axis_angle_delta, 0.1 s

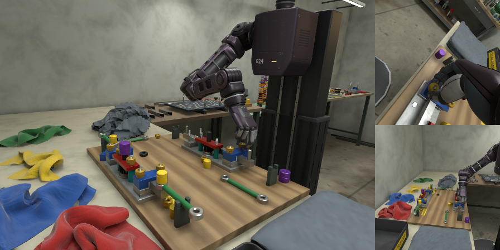R 340 99 90, -1 -20 -98, 2 98 -20, 14, tips 14 26 105, 20 53 105, 5 52 105, -8 36 47, -18 35 43. Base. Camera 879 545 319, -58 -78 -25, -81 59 3

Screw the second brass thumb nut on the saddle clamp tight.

position: -0.1 0.0 0.0; rotation: 0.02 0.01 1.00 2.0; gripper: 0.1; thumb: 0.0 0.2 0.0; index: 0.0 -0.1 0.0; middle: 0.0 0.0 0.0; ring: 0.0 0.0 0.0; little: 0.0 0.0 0.0
base: 0.0 0.0 0.0
